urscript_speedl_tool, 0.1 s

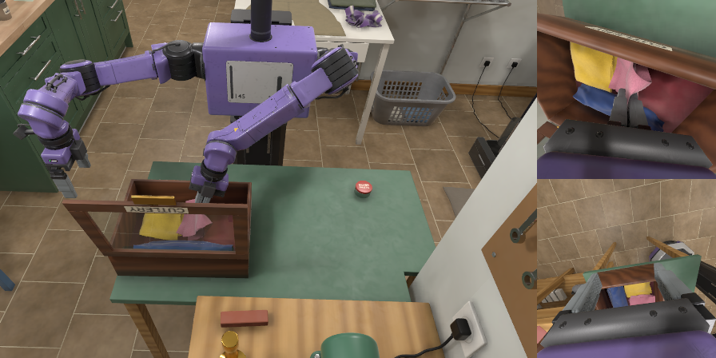R -451 707 640, 0 100 0, 0 0 100, 92. L -162 843 663, -33 93 -19, 94 33 1, 7. Base. Camera 931, 3 73 68, 100 -4 0

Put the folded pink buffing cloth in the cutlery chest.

speedl(in_tool([0.000, 0.000, 0.000, 0.00, 0.00, 0.00]), a=5) # right
rq_move(4) # right
speedl(in_tool([0.001, 0.022, 0.010, 0.00, 0.00, 0.00]), a=5) # left
rq_move(238) # left
set_base([0.000, 0.000, 0.00])
